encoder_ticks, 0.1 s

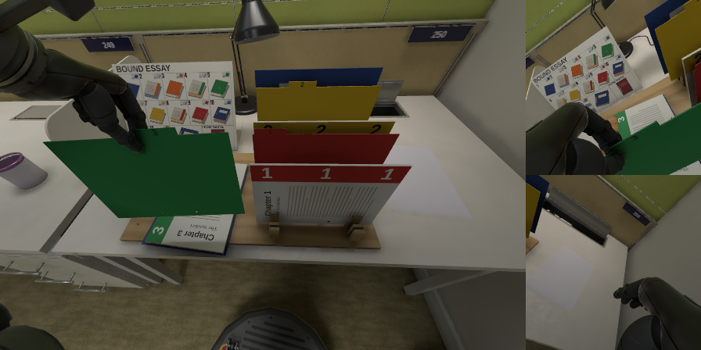R joints 36 105 18 98 105 -93 12, 368 -478 385, 0 0 -100, 100 0 0, 96, tips 15 -12 123, 21 106 124, 4 106 125, -13 107 122, -28 104 102. L joints 142 71 -83 131 101 -105 76, 348 274 309, -6 -9 -99, -96 -28 9, 0, tips 15 -40 124, 24 -51 125, 6 -52 123, -10 -42 56, -22 -42 51. Torso joints 172. Base. Head 13 40. Camera 162 19 498, 62 17 -76, 22 -98 -4
2453,3239,2252,3164,3244,985,2189,96,15,-12,123,21,106,124,4,106,125,-13,107,122,-28,104,102,3663,2861,1107,3539,3195,852,2917,0,15,-40,124,24,-51,125,6,-52,123,-10,-42,56,-22,-42,51,172,0,0,2048,2193,2500

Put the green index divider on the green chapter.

2453,3239,2252,3164,3244,985,2189,96,15,-12,123,21,106,124,4,106,125,-13,107,122,-28,104,102,3638,2871,1087,3480,3206,829,2988,0,17,-56,117,21,-43,121,6,-46,120,-11,-42,57,-21,-42,51,172,0,0,2048,2194,2501
